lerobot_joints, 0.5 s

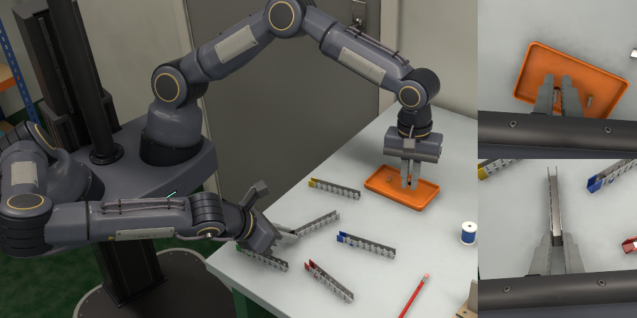R joints 10 74 54 87 -56 30 -28, 514 161 17, 9 74 -67, 99 -13 0, 13. L joints 26 47 7 55 -19 71 -77, 582 443 39, 5 -9 -99, -86 -50 0, 9. Torso joints 478. Camera 1279 -368 945, -69 40 -61, 57 81 -12
{"right_j1.pos": 10.0, "right_j2.pos": 74.3, "right_j3.pos": 54.3, "right_j4.pos": 86.6, "right_j5.pos": -56.1, "right_j6.pos": 29.8, "right_j7.pos": -28.2, "right_grip.pos": 12, "left_j1.pos": 26.5, "left_j2.pos": 47.0, "left_j3.pos": 7.1, "left_j4.pos": 54.7, "left_j5.pos": -18.6, "left_j6.pos": 70.9, "left_j7.pos": -77.4, "left_grip.pos": 8, "t1.pos": 478.0}

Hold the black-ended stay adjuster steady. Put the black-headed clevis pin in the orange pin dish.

{"right_j1.pos": 10.0, "right_j2.pos": 74.3, "right_j3.pos": 54.3, "right_j4.pos": 86.6, "right_j5.pos": -56.1, "right_j6.pos": 29.8, "right_j7.pos": -28.1, "right_grip.pos": 0, "left_j1.pos": 27.6, "left_j2.pos": 48.5, "left_j3.pos": 7.4, "left_j4.pos": 55.2, "left_j5.pos": -18.1, "left_j6.pos": 68.5, "left_j7.pos": -77.8, "left_grip.pos": 0, "t1.pos": 478.0}
